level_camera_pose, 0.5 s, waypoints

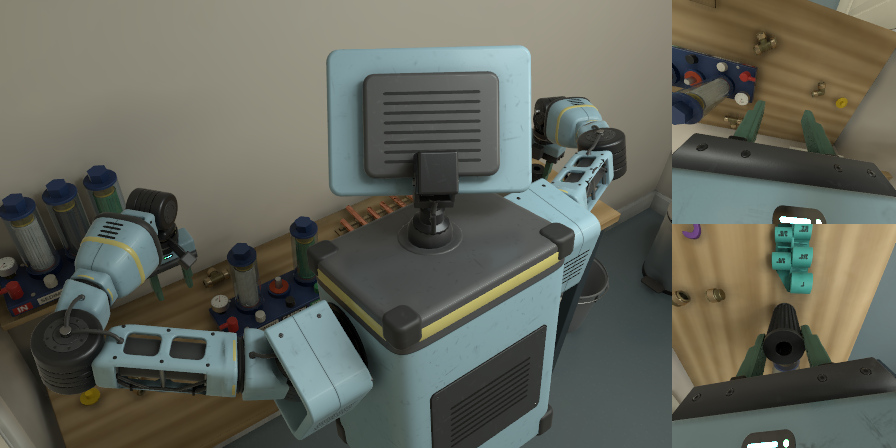R 542 1076 1402, -1 100 1, 74 1 -68, 46. L -348 925 850, 0 100 0, -83 -1 -56, 52. Base. Camera 1190, -1 67 75, 100 2 0
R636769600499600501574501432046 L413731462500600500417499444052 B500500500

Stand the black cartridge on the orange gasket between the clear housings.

R632729598499600500574501432036
